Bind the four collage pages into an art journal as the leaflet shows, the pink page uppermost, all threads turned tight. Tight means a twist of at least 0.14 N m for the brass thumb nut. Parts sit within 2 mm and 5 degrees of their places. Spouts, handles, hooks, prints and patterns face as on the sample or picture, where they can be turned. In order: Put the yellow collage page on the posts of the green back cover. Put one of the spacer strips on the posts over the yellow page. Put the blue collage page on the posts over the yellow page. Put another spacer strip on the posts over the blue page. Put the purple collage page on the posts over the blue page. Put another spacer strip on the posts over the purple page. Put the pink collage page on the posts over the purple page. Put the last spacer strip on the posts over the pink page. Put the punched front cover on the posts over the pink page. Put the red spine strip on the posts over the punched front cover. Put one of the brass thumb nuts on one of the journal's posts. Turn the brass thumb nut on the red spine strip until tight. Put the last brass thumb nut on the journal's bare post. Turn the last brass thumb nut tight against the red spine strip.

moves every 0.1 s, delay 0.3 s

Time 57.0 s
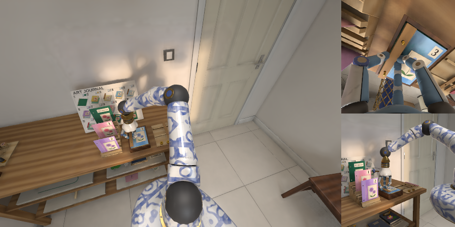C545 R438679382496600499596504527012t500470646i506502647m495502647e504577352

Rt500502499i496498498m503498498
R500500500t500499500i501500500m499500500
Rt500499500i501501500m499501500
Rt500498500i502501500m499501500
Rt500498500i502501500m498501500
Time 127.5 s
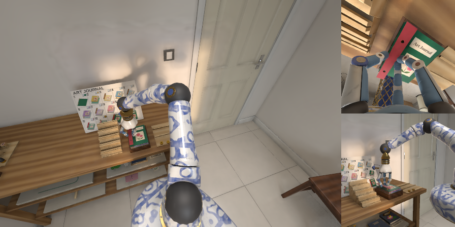C545 R439674382496600500596504529013t500468646i506502647m495502647e505574350

R498502499502500492500
R498502500503500490500
R498501500504500491500e484505501
R499500499503500492500
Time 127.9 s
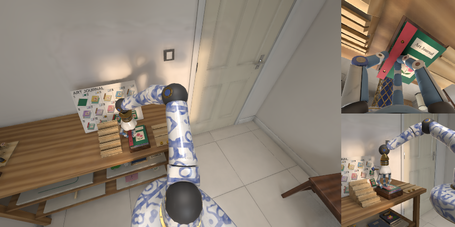C545 R439675382501600501596499529013t500468646i506502647m495502647e503575350

R500500500502500495500e493506502
hold
hold
hold
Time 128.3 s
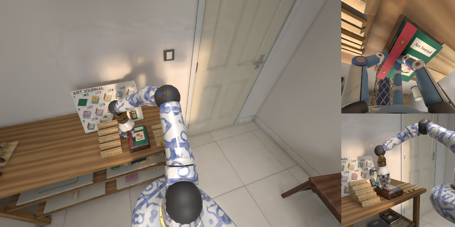C545 R438676382513599505595486529013t500468646i506502647m495502647e496576350

hold
Rt500504499i493497496m507497496
R500500499t500499500i499500500m500499500
Ri501500500m499500500
Rt500499500i501501500m498501500
Rt500498500i502501500
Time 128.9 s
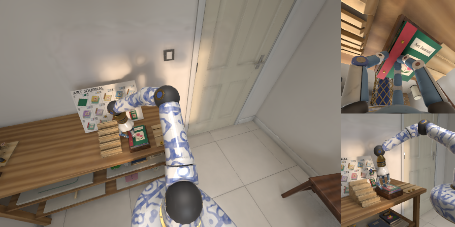C545 R438676382514599505595485529013t500468646i506502647m495502647e496577351

Rt500497500m497501500
Rt500495500i508505499m491506499
Rt500497500i513509499m485509499
Rt500499500i515510499m485510499
